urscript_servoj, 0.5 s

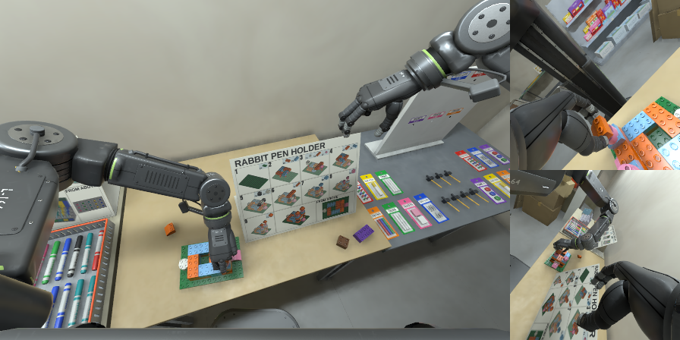R joints 94 65 -76 105 122 -79 -44, 449 -219 422, 0 0 -100, 6 100 0, 51, tips 13 8 105, 20 71 105, 6 71 105, -8 34 55, -18 33 50. L joints 85 31 -121 112 114 -63 -103, 285 90 133, -1 0 -100, 99 17 -1, 26, tips 13 -20 104, 20 -58 105, 5 -58 105, -9 -36 47, -18 -35 43. Torso joints 816. Base. Head 0 52. Camera 130 -1 700, 62 0 -79, 0 -100 0
servoj([1.6445, 1.1416, -1.3329, 1.8391, 2.1350, -1.3841, -0.7673]) # right
rq_move(93) # right
set_thumb([0.013, 0.008, 0.105]) # right
set_index([0.020, 0.071, 0.105]) # right
set_middle([0.006, 0.071, 0.105]) # right
set_ring([-0.008, 0.034, 0.055]) # right
set_little([-0.018, 0.033, 0.050]) # right
servoj([1.4790, 0.5366, -2.1046, 1.9630, 1.9828, -1.1037, -1.7951]) # left
rq_move(172) # left
set_thumb([0.013, -0.020, 0.104]) # left
set_index([0.020, -0.058, 0.105]) # left
set_middle([0.005, -0.058, 0.105]) # left
set_ring([-0.009, -0.036, 0.047]) # left
set_little([-0.018, -0.035, 0.043]) # left
set_torso([0.816])
set_base([0.000, 0.000, 0.0000])
set_head([-0.0001, 0.9003])

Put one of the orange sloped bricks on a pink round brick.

rq_move(92) # right
set_index([0.020, 0.072, 0.105]) # right
set_ring([-0.008, 0.034, 0.056]) # right
set_little([-0.018, 0.033, 0.049]) # right
servoj([1.4718, 0.5222, -2.1163, 1.9618, 1.9579, -1.0908, -1.7712]) # left
rq_move(219) # left
set_thumb([0.016, -0.049, 0.093]) # left
set_index([0.018, -0.044, 0.101]) # left
set_middle([0.005, -0.043, 0.100]) # left
set_little([-0.018, -0.034, 0.044]) # left
set_head([0.0028, 0.9031])
